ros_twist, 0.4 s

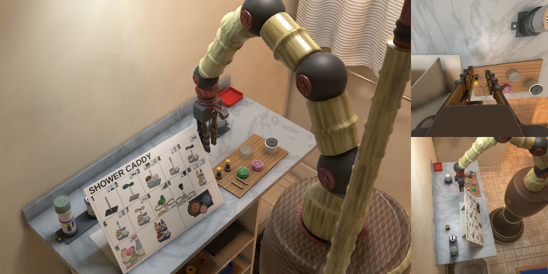R 538 -276 125, -6 3 -100, -30 -96 0, 30. Base. Camera -72 898 1370, 35 -65 -68, -88 -47 1

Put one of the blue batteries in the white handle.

twist: {linear: {x: -0.127, y: 0.066, z: -0.034}, angular: {x: -0.06, y: -0.13, z: -0.26}}
gripper: {position: 0.030}
cmd_vel: {linear: {x: 0.000, y: 0.000}, angular: {z: 0.000}}
